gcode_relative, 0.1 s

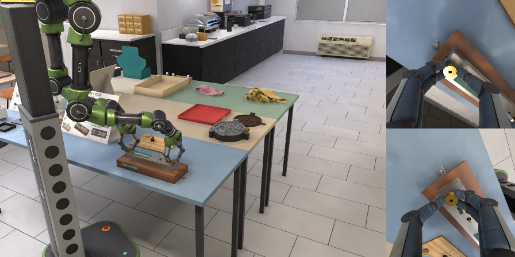R 383 -335 93, 0 0 -100, -100 10 0, 18, tips 0 -19 145, 12 15 146, -12 17 146. L 271 -78 92, 0 1 -100, 87 -49 0, 18, tips 0 19 145, 12 -16 146, -12 -16 146. Base. Camera -406 -1579 902, 54 74 -40, 80 -60 -2

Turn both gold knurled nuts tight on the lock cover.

T1 G91 G1 X0.4 Y0.5 Z0.2 A0.1 B0.2 C9.6 S24.5
T2 G91 G1 X0.0 Y0.5 Z-0.2 A-0.1 B0.2 C9.5 S24.0
T2 M100 (thumb) 0.0 0.9 0.1
T2 M100 (index) 0.0 -1.2 -0.4
T2 M100 (middle) 0.0 -1.1 -0.5
